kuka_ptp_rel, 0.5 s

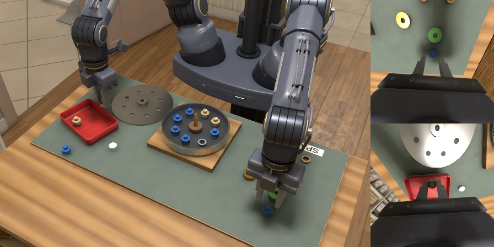R joints -6 33 -4 84 -19 66 27, 523 -222 83, -1 0 -100, 27 96 0, 22. L joints -8 48 -30 59 2 73 -14, 602 307 71, 0 0 -100, 3 100 0, 35. Torso joints 498. Base. Camera 1171 414 822, -63 -36 -69, -49 87 -1

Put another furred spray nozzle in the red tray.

R: PTP_REL {A1 3.24, A2 -0.19, A3 -1.02, A4 -0.58, A5 0.35, A6 -1.01, A7 -2.86}
R: GRIP(0.0)
